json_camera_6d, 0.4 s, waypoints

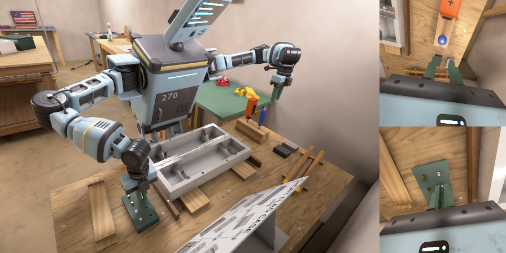R -174 256 685, -6 84 54, 81 -28 52, 8. L 438 -146 964, -7 84 53, 80 -27 53, 28. Base. Camera 643, 6 -84 -54
{"right": {"position": [-0.174, 0.256, 0.685], "rotation": [-0.586, -0.463, 0.665, 0.808, -0.277, 0.520], "gripper": 0.008}, "left": {"position": [0.438, -0.146, 0.964], "rotation": [-0.593, -0.465, 0.658, 0.802, -0.268, 0.533], "gripper": 0.028}, "base": [0.000, 0.000, 0.000]}

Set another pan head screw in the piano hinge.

{"right": {"position": [-0.173, 0.239, 0.674], "rotation": [-0.591, -0.464, 0.660, 0.805, -0.279, 0.524], "gripper": 0.000}, "left": {"position": [0.438, -0.147, 0.964], "rotation": [-0.592, -0.467, 0.657, 0.802, -0.264, 0.536], "gripper": 0.028}, "base": [0.000, 0.000, 0.000]}
